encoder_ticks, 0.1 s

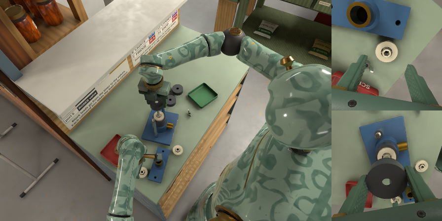R joints 96 12 -91 79 -124 109 -84, 501 -28 214, 0 0 -100, -91 -42 0, 57. L joints 46 37 -53 111 103 -131 -51, 415 190 74, 1 1 -100, -42 91 0, 62. Torso joints 392. Base. Camera 126 295 942, 38 -37 -85, -76 -65 -5
3144,2190,1016,2949,641,3293,1097,57,2573,2472,1443,3308,3217,557,1470,62,392,0,0,2048

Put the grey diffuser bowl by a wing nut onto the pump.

3116,2191,1008,2950,630,3267,1110,51,2531,2457,1454,3282,3151,592,1417,62,392,0,0,2048
